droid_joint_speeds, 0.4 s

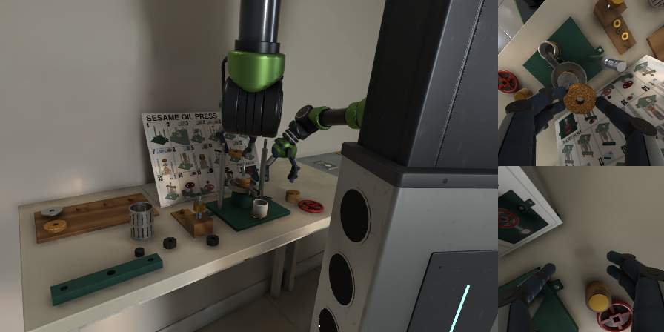R joints -19 18 59 41 -65 86, 558 8 877, 14 1 -99, 10 -100 0, 76, tips 0 -47 146, 12 46 147, -12 46 147. L joints -16 -3 107 -41 -100 -100, 450 191 1007, 0 1 -100, 29 96 1, 40, tips 0 29 145, 12 -29 146, -12 -29 146. Torso joints 816. Base. Camera -403 313 1242, 93 -18 -31, -17 -98 8

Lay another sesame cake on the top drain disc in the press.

[0.00, 0.00, 0.00, 0.00, 0.00, 0.00, 0.40, 0.000, 0.000, 0.000, 0.000, 0.000, 0.000, 0.000, 0.000, 0.000, -0.09, 0.00, -0.07, 0.00, -0.01, 0.11, 0.80, 0.000, 0.000, 0.000, 0.000, 0.000, 0.000, 0.000, 0.000, 0.000, 0.000, 0.000, 0.000, 0.000]
